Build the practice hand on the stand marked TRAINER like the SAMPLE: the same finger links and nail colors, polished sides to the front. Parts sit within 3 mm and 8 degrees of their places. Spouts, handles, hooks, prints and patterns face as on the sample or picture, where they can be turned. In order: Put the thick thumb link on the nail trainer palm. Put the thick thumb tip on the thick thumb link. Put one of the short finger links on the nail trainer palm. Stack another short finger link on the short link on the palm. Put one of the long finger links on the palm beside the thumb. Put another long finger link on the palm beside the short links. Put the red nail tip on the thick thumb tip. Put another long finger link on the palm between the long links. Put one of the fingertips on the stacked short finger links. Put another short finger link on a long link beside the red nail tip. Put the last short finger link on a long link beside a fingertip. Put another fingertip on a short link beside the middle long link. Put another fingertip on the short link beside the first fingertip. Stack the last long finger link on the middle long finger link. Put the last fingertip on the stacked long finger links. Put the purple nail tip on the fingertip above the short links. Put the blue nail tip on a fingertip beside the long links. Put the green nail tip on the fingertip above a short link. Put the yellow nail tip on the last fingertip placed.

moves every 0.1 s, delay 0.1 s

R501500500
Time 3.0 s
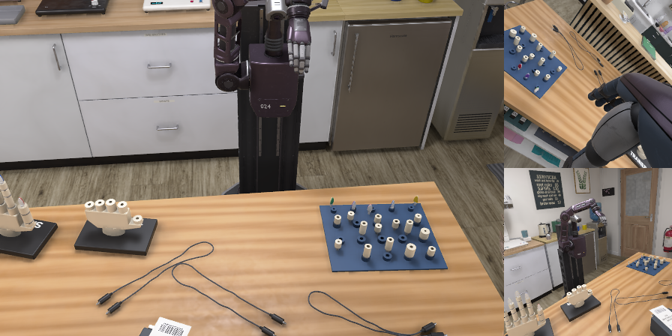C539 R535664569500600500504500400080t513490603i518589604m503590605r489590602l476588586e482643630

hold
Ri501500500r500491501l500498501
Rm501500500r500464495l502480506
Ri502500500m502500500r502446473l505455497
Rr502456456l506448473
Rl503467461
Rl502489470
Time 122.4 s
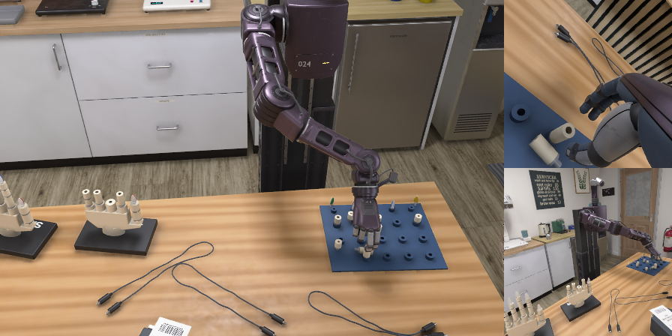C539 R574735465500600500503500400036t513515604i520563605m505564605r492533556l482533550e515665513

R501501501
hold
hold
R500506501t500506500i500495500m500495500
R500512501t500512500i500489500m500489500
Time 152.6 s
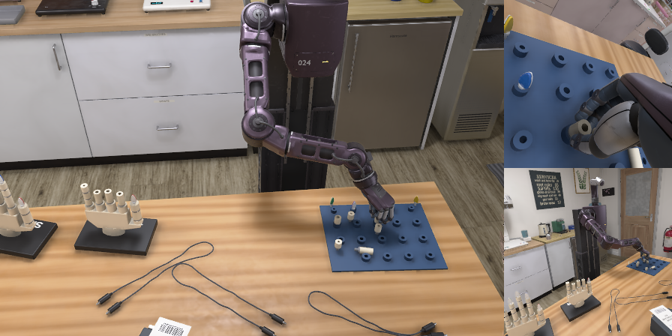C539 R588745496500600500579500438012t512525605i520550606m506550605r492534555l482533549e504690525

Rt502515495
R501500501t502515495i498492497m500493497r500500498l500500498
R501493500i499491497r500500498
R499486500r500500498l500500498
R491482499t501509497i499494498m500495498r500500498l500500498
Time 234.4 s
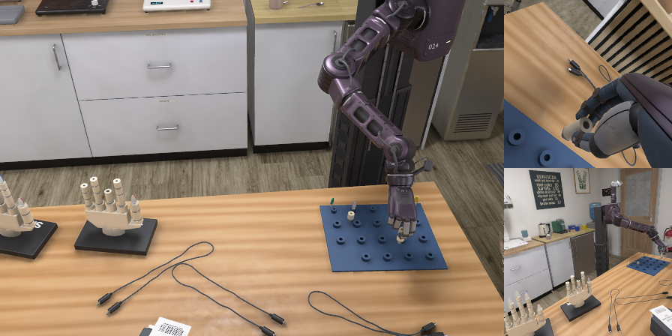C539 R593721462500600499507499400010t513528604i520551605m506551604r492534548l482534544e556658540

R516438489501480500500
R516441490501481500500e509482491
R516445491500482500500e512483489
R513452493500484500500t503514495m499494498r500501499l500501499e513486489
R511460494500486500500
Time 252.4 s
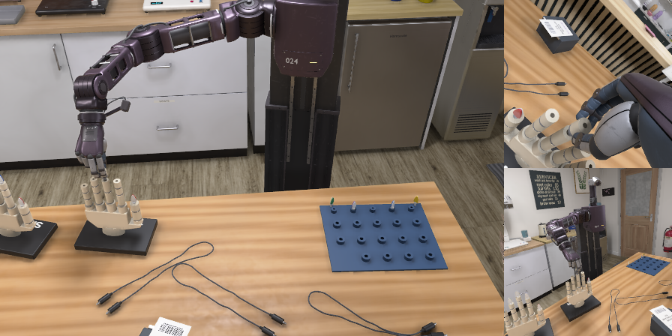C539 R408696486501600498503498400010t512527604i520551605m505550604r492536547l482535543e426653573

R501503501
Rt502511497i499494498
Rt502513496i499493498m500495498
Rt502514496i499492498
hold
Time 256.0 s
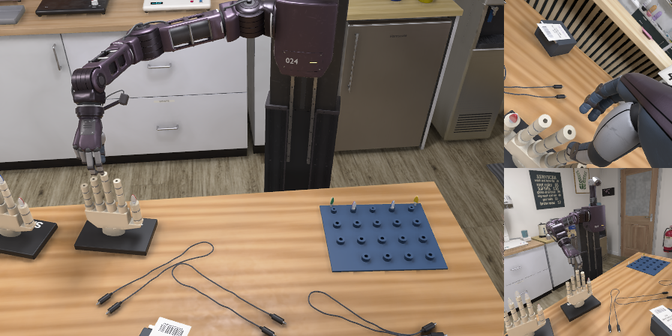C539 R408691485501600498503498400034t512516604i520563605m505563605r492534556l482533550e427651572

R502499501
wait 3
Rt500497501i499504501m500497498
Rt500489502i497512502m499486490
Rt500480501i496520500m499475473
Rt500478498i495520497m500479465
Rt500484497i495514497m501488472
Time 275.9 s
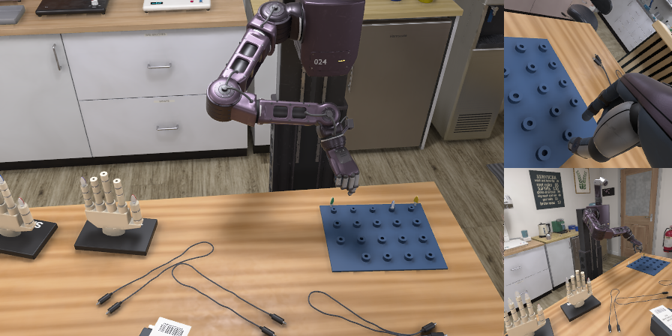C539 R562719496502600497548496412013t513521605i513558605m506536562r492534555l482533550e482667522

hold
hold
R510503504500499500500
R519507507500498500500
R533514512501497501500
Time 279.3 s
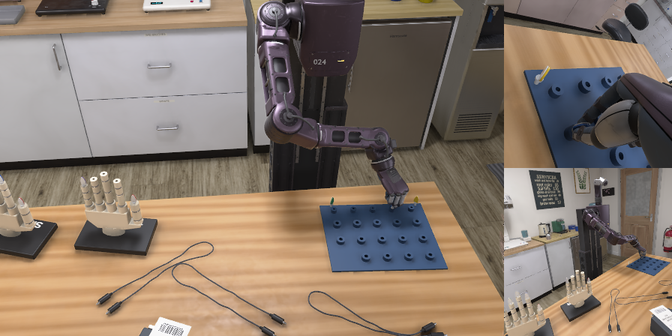C539 R601746510500600500560500420000t513533605i514546606m506536562r492534555l482533550e521686523

Rm500500497l500500498
R500499500t501508498i501492498r500500497
R500492501m500500497l500500498
R499485501
R492483499m500500497r500500498l501501498
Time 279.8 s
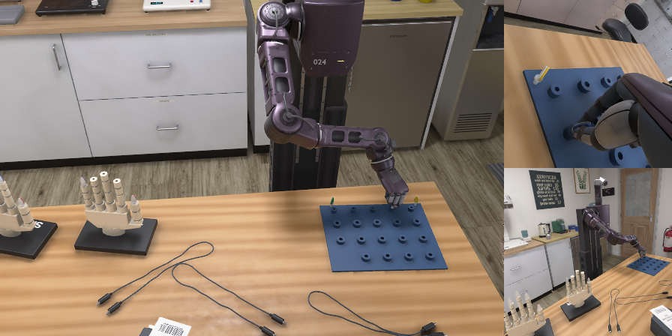C539 R601745510500600500560500420000t513533605i514546606m506537559r492534552l482533547e521686523

R483485497
R468485495500501500500
R457483493500502500500e457486494
R447481492501503500500r499501499l500500499e449482496
R443480491e445479499
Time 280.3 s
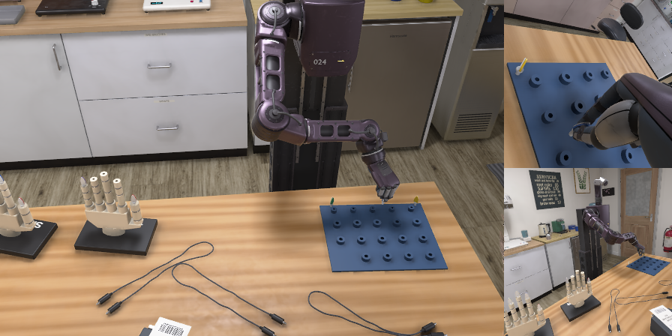C539 R591737508500600499559499419000t513533605i514545606m506537556r492534550l483534545e510682520

R442480491501502501500e443479504
R442480490500502501500e444477508
R443481490500503501500e445477513
R443480490500503501500e446475517
R443481490501503501500e448474521
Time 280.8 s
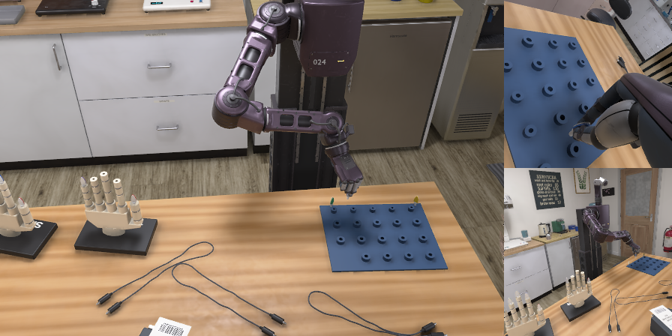C539 R564728503500600500556500417000t513533605i514545606m506537556r491535550l482534545e484671522

R443480489501503501500e450473525
R443481489501503501500e453473529
R443481489501503500500e456474533
R443482488501504501500e461476534
R443482487501504501500e465476535
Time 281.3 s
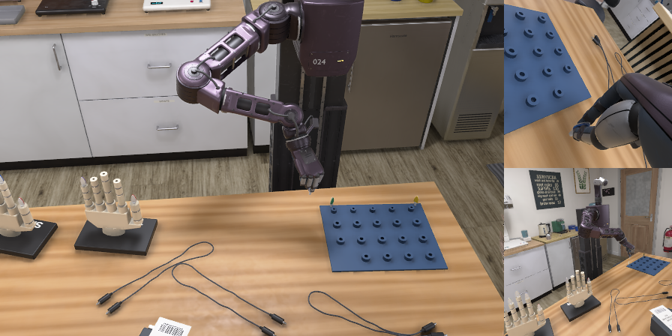C539 R537719498499600501552502414000t513533605i514545606m506537556r491535550l482534545e461659534

R443483485501505501500
R443484484502506501500
R442485484502509502500
R443486485502511502500
R442486487501513501500
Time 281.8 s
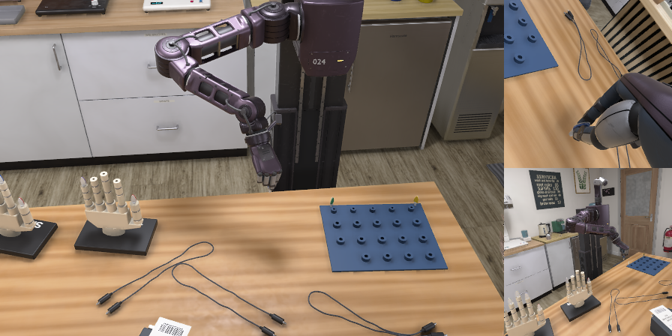C539 R509712491498600504544504410000t513533605i514545606m506537556r491535550l482534545e448650550

R441486490500513500500
R440485493500514500500
R440485495499514501500
R441484496499513501500
R441484497499512501500
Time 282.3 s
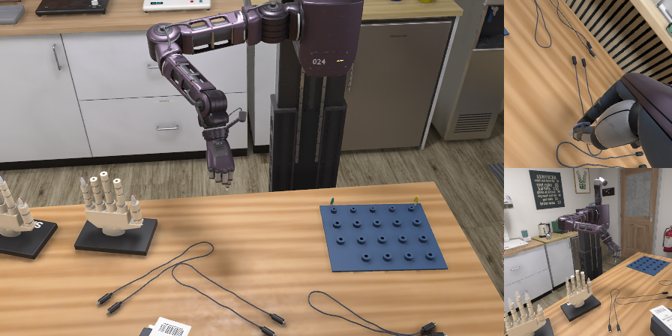C539 R481705487499600505524505403000t513533605i514545606m506537556r491535550l482534545e442647563

R441484498499512500500
R441484498499512500500
R441483498498512500500
R441483498498512501500
R441484499498512501500
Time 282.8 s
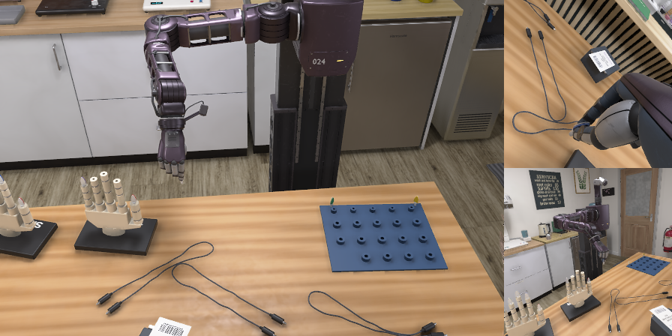C539 R453698485500600503504503400000t513533605i514545606m506537556r491535550l482534545e439645572

R441484499499512501500
R445485499499511501500
R449486499499511501500
R457489500498509501500
R466491500499507501500
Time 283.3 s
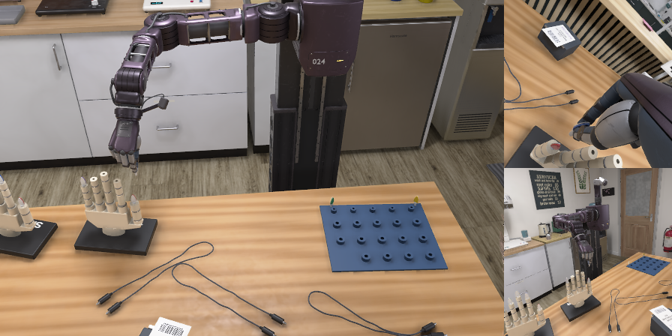C539 R426691485500600501486501401000t513533605i514545606m506537556r491535550l482534545e439644573

R478497500499504501500
R488502500500503500500
R496504500
hold
R502500500499500501500
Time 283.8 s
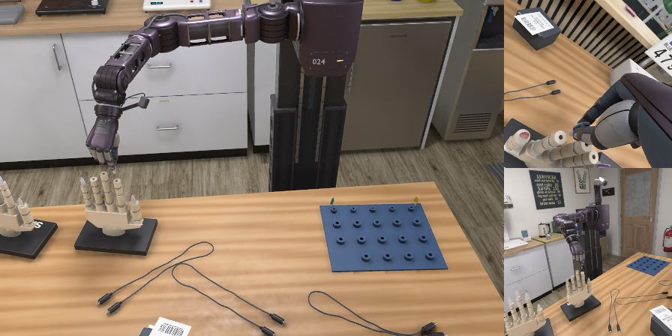C539 R415690484500600500479500402000t513533605i514545606m506537556r491535550l482534545e439644571

hold
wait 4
R502499500
hold
hold
R502503501499499499500
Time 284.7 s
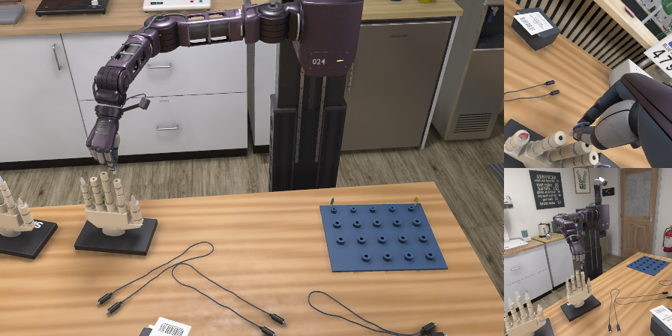C539 R416690484499600499479499402000t513533605i514545606m506537556r491535550l482534545e439644571

R502506502497498499500
R501509503495498499500
R501509503495498499500
R501509502496498499500
R502508501
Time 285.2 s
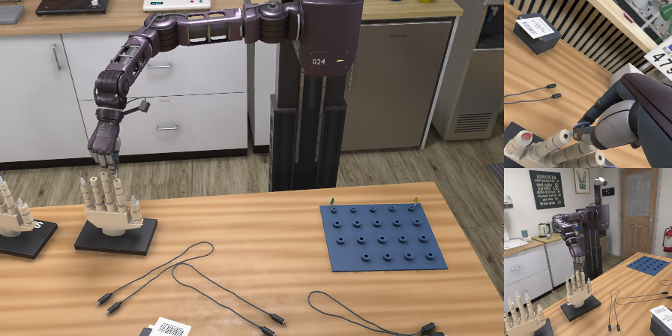C539 R416693485501600494481494402000t513533605i514545606m506537556r491535550l482534545e439645574

R502507500
R502505500
R502504500
R501503500
hold
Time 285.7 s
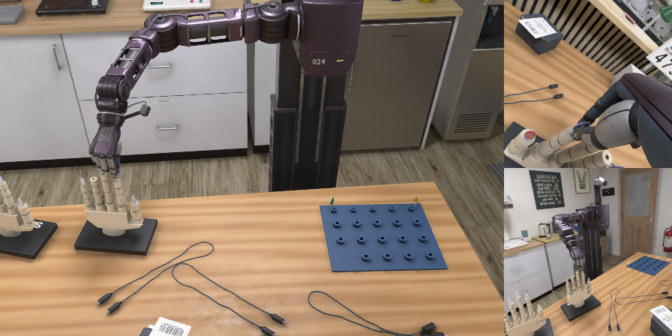C539 R416696485501600493482493402000t513533605i514545606m506537556r491535550l482534545e439645574

hold
hold
R502502501499500500500
R502505501
R502507501
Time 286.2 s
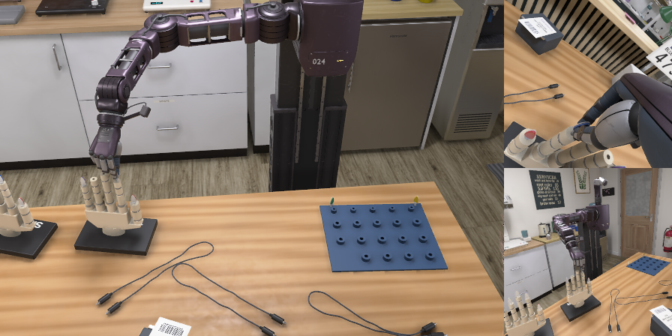C539 R416697485501600492482493402000t513533605i514545606m506537556r491535550l482534545e439645574

R502507500
R501506500
R501505500499500501500
hold
hold
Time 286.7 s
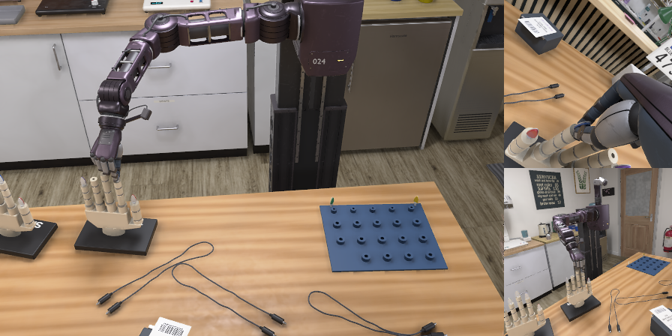C539 R416699485501600491482491402000t513534605i514545606m506537556r491535550l482534545e439645574

R501504500501500500500
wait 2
R501502500t500503499i501496499
R501501500t501500500i500499500
R501500500t500498500i500502500
R502499500t500496500i499504500
R502493500t500490499i499511499m500500502r500500501l500500501
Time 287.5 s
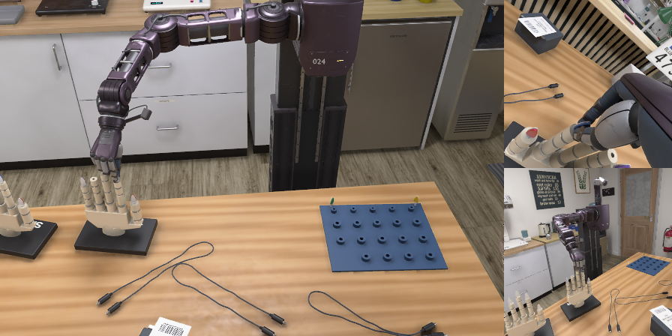C539 R416699485501600491482491402000t513532605i514546606m506537556r491535550l482534545e439645574

R503488500500498500500t500486499i498518499m500500504r500500502l500499502
R508488499500494500500t500491499i499512498m500500505l501498502
R513492498501490500500t500496500i500504499m500500502r500500502l501499502
R519496497501485500500t500501500i500497500m500500502
R523498496501482500500r500500502l500500502
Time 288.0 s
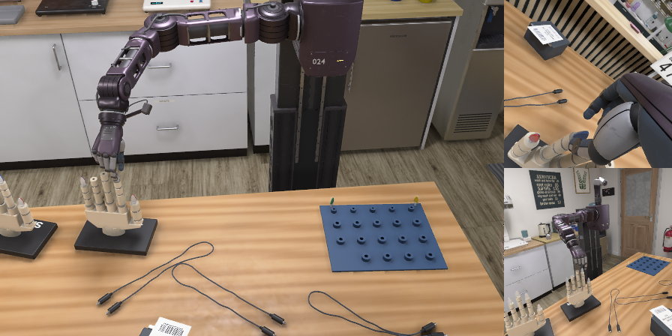C539 R419695484502600492490492401015t512520604i512560605m506536561r491534552l482532547e439645574

R526499496501479500500i500498500
R527500496501478500500r500500502
R527500497502478500500l500500501
R528501497502478500500m500500501
R528501498501478501500r500500501
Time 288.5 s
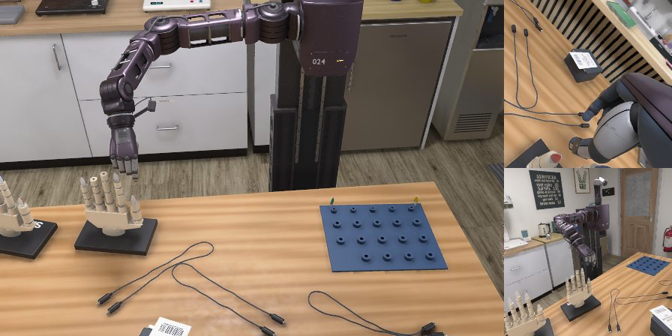C539 R430695483504600495524494403013t512522604i512557605m506536562r492534554l482532549e439646571

R527501498501478501500l500501501
R528501499501478501500
R528502499501478500500
R529503499501478500500
R528503499501478501500
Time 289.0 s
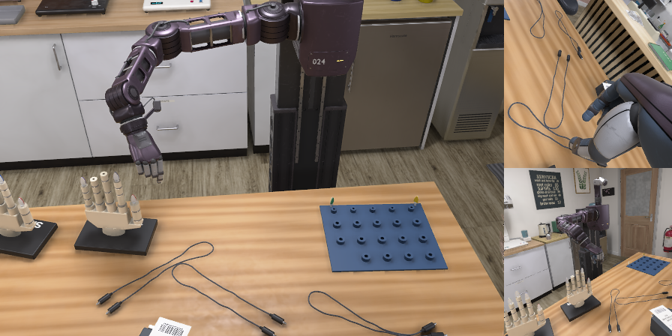C539 R443696482504600498556496418012t512522604i512557605m506536562r492534555l482533550e441647565

R528503500501478501500
R528504501501479501500
R528505502501479500500
R529505503500478500500e505500485
R529506504500478500500e506500486
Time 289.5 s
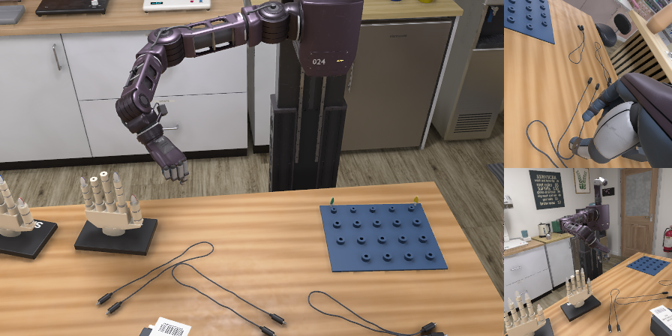C539 R455698482503600500581498442012t512522604i512557605m506536562r492534555l482533550e443648559

R530506504500478501500
R530508506500478501500
R531509507500478500500
R531510509500478499500
R531511511500478499500
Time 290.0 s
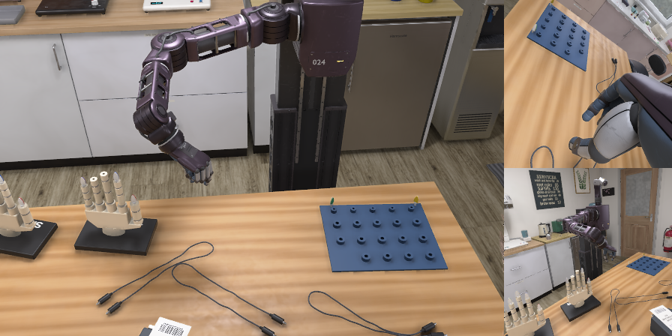C539 R469702484502600501597498474012t512522604i512557605m506536562r492534555l482533550e446649553

R531513512500478500500
R532514513500478500500
R532515515500478499500
R533515516500478499500
R532516516500479499500
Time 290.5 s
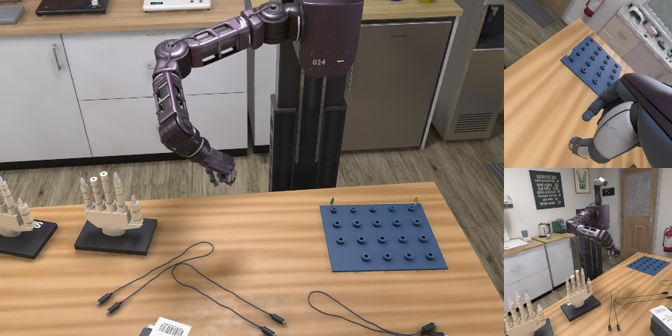C539 R483709490503600501599497510012t512522604i512557605m506536562r492534555l482533550e449652548

R532516516500478499500e509504488
R532516517500478499500e510502486
R532516517500478499500e511498484
R531516517501478499500e513498482
R530515516501478499500e515498481
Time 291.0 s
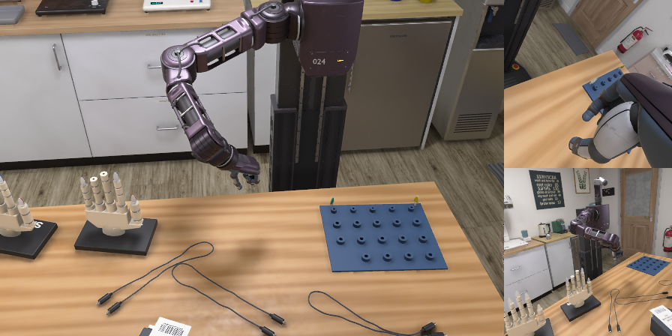C539 R498717497503600502590496544012t512522604i512557605m506536562r492534555l482533550e453654542

R530514515500479499500e516499481
R530514514500478500500e519498479
R529513513500478500500e521496478
R529511512500478500500e524496476
R528511511500479500500e525495478
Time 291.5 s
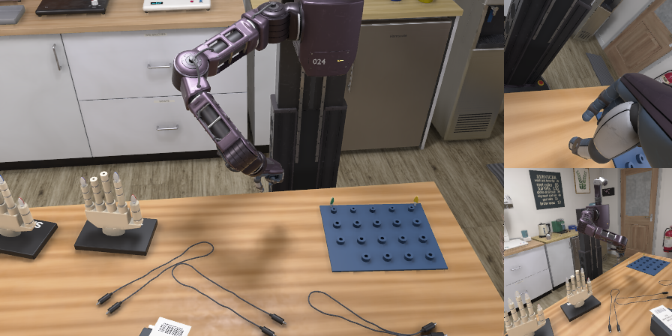C539 R511723504503600504569495572012t512522604i512557605m506536562r492534555l482533550e461653533

R527510510500478500500e527497478
R527509509499478500500e527500480
R527509509499478500500e528501481
R527508508499478500500e531499481
R526507507500478500500e533498482
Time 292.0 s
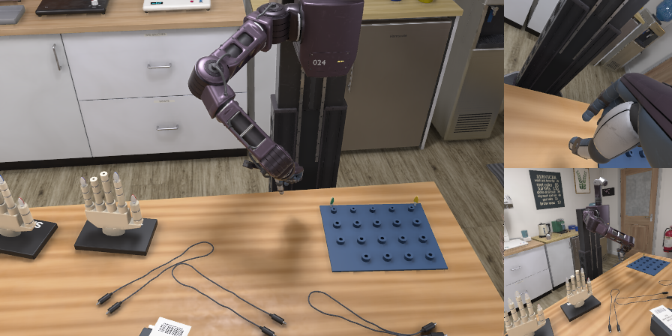C539 R523728508501600504539496592012t512522604i512557605m506536562r492534555l482533550e474652523

R526507507500479500500e533499484
R526507507499478500500e535497485
R526507507499478500500e537498486
R526506506499478500500e537499488
R525506506499479500500e539498489
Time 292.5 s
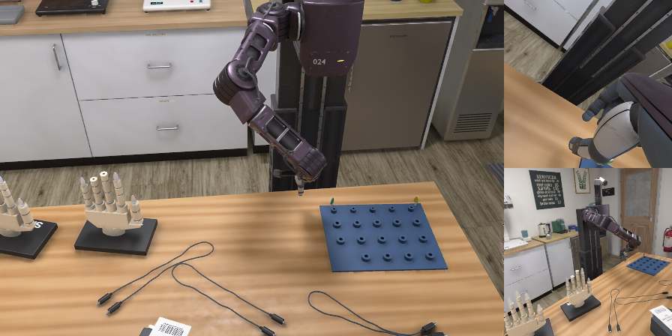C539 R535732511500600504504496600012t512522604i512557605m506536562r492534555l482533550e490651515

R525506505499478500500e538496492
R525506505499478500500
R525506505499478500500
R524506505499479500500
R524505504498478499500
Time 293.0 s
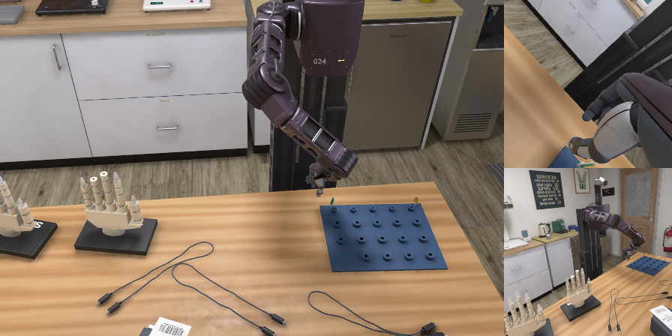C539 R546735512499600502470497595012t512522604i512557605m506536562r492534555l482533550e508652511

R523505504498479499500e531503500
R522505504499480499500e532501501
R519505503499483500500e529500502
R516504503499486500500e525501502
R510505502499491500500e516502502
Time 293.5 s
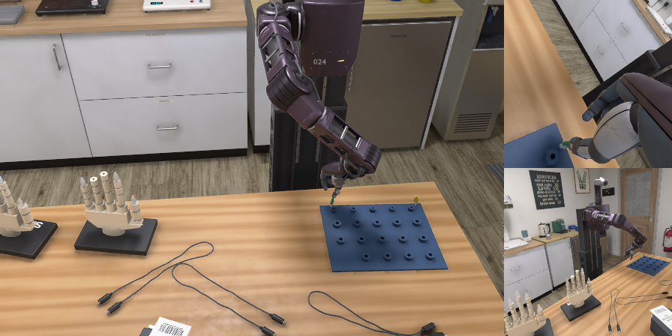C539 R556737514500600500442499581012t512522604i512557605m506536562r492534555l482533550e522653511

R506506501500495500500
R503505501
R501503501500499500500
hold
hold
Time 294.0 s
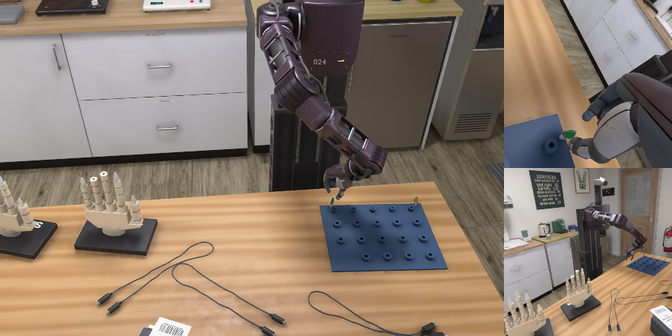C539 R558739514500600500436500577012t512522604i512557605m506536562r492534555l482533550e527655512

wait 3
R500499501
hold
hold
R500500501
hold
hold
R500502503t500504500i500495500
R500505504
R500510504t500504500i500495500
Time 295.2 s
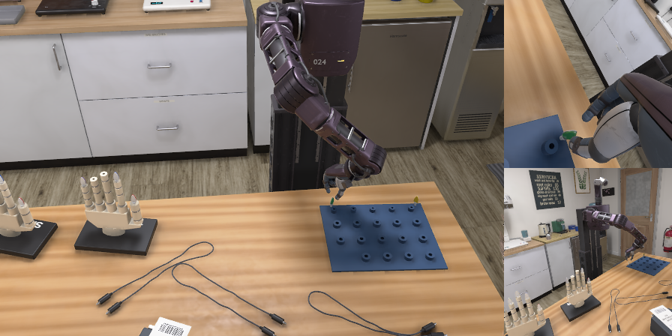C539 R558740514500600500436500577010t513523604i512555605m506536562r492534555l482533550e527655512

R501514502t500503500i501495500
R501515501t500503500i501495500
R501513501t500503500i501495500
Rt500503500i500495500
Rt500504500i500495500
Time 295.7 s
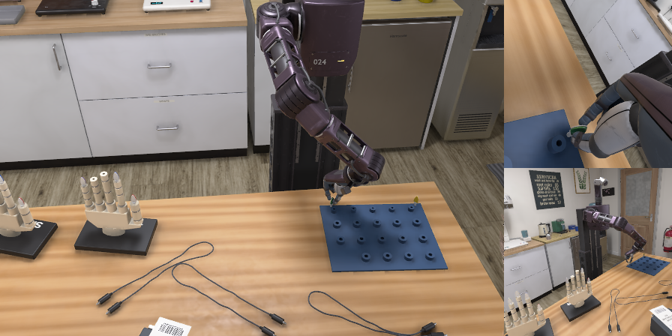C539 R558746515500600500436500577001t513528604i514548606m506536562r492534555l482533550e528659513

R500500501i501495499
Rt500504500
Rt500501499
Rt501506498i501494498m500500498r500500499l501500498
Rm500500497r500500497
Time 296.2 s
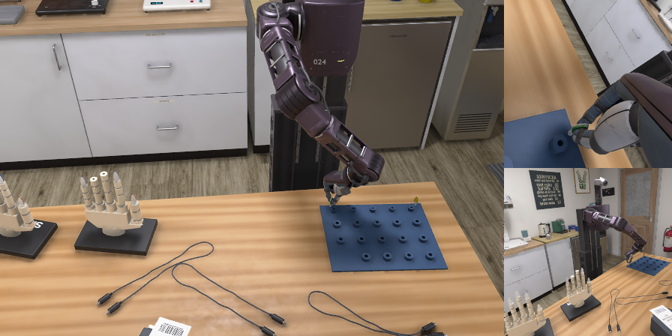C539 R558746515500600500436500577000t513530604i514544605m506536562r492534555l482533550e528660513

R501498501
R501492501m500500497l500500498
R500485501500501500500m500500497r500500498l500500498e497486497
R497484500500504500500r500500498
R493488500499508500500
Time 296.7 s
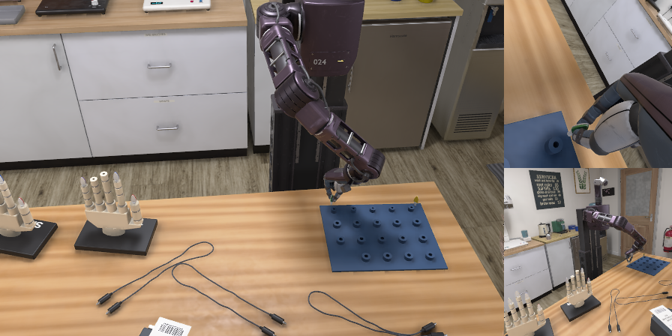C539 R558743515500600500437500577000t513531604i514544605m506536558r492534552l482533547e527658513

R487491499499514500500m500501498r500501498l500501499
R482491498499518499500
R479491497500521499500
R478490498500522499500e467490498
R478490498500522500500
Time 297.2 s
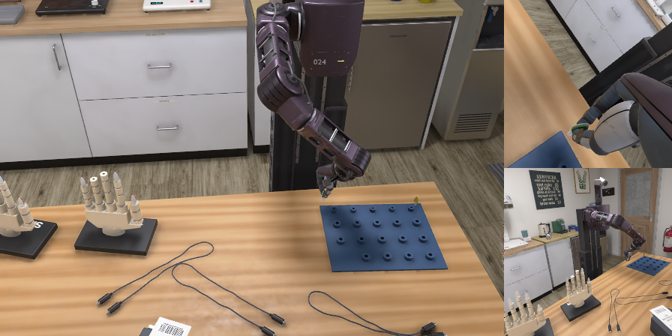C539 R550738513501600499458501591000t513531604i514544605m506537555r492535550l482534546e517653511

R478490497499523500500
R478490497499523500500
R477490497499523500500
R477490497499522500500
R477490496499522500500e466490508
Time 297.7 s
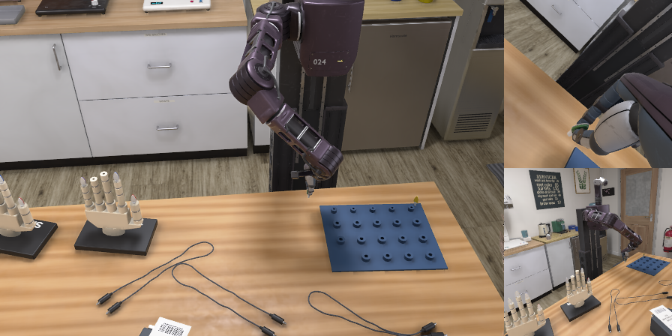C539 R540734512500600498494502600000t513531604i514544605m506537555r492535550l482534546e500649512

R477489496499522500500e468487509
R477489495500522500500e464493513
R476489496500522501500e463497515
R476489495500523501500e463498517
R476488495499523501500e465497518
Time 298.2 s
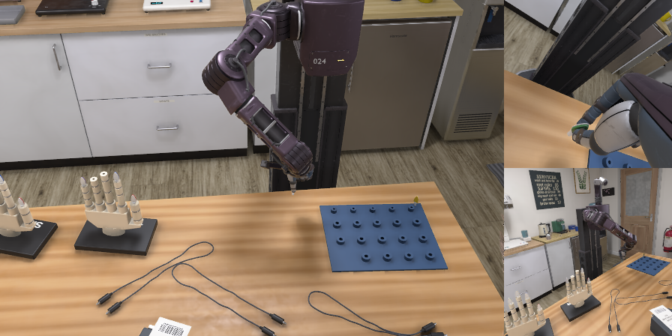C539 R528729509499600497529503596000t513531604i514544605m506537555r492535550l482534546e484645517

R476488494499522500500e463500522
R475487493499522501500
R474487493499522501500
R473486492499522501500
R473486491499522501500
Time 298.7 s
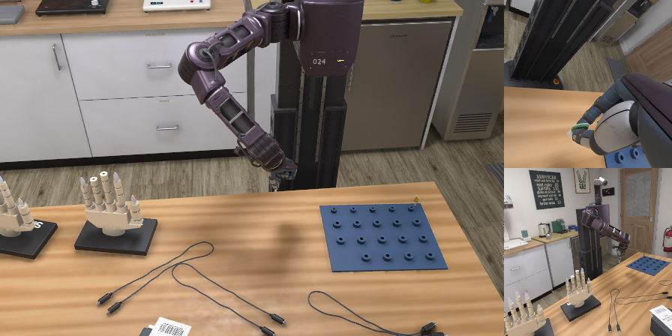C539 R516723506497600496561505579000t513531604i514544605m506537555r492535550l482534546e468644526

R472484490499523501500
R471483489499523501500e475498525
R468481487499523501500
R467480485500522501500
R465478483500522501500
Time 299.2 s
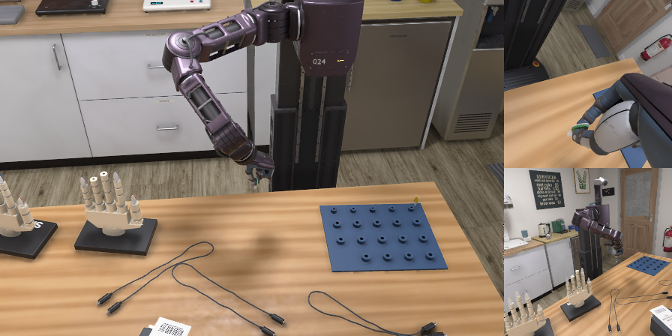C539 R502716500494600496586507551000t513531604i514544605m506537555r492535550l482534546e456643537

R463477481500522501500
R461475480499522501500t502506498l500500499
R459474479499522501500
R458474480500523501500e493494512
R457474481500523500500e495492509
